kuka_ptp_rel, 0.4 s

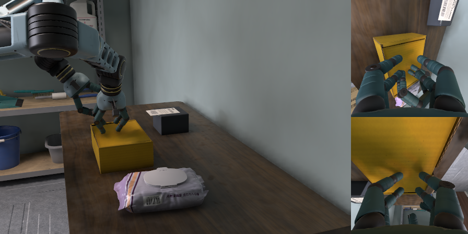R joints 103 37 -117 106 -70 47 57, 446 -37 103, 0 43 -90, -100 -1 0, 30, tips 19 -20 131, 19 27 133, -19 20 131, -19 -20 131. L joints 124 16 -128 133 -127 61 128, 420 29 143, 63 -12 -77, 78 1 63, 28, tips 18 23 131, 19 -22 131, -19 -21 131, -19 21 131. Torso joints 630. Base. Camera 308 -1156 445, 29 92 -28, 95 -30 -1

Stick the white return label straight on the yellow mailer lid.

R: PTP_REL {A1 3.10, A2 4.13, A3 1.14, A4 -4.26, A5 3.33, A6 8.74, A7 -7.36}
R: GRIP(26.3)
R: SET_index({index_x 0.0, index_y -5.2, index_z -0.4})
L: PTP_REL {A1 -7.26, A2 12.01, A3 -3.72, A4 -7.10, A5 -10.19, A6 -0.94, A7 -11.73}
L: GRIP(27.7)
L: SET_thumb({thumb_x 0.0, thumb_y -1.9, thumb_z 0.2})
L: SET_index({index_x 0.0, index_y 1.7, index_z 0.1})
L: SET_middle({middle_x 0.0, middle_y 1.3, middle_z 0.0})
L: SET_ring({ring_x 0.0, ring_y -2.7, ring_z 0.0})
